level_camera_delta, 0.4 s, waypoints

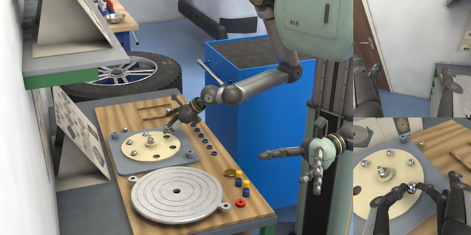R -65 843 1585, -72 67 18, 20 -5 98, 19, tips 0 -19 144, 23 82 144, 0 18 146, -23 78 145. L 238 609 923, -88 7 -47, -46 11 88, 126, tips 0 76 145, 23 -102 129, 0 -74 147, -23 -102 129. Base. Camera 916, -2 45 89, 100 4 0

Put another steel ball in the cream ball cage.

R500512497499499499485t500514495i500500500m500479492r500500500 L500499501500500500500t500500500i500500499r500500499 B500500500
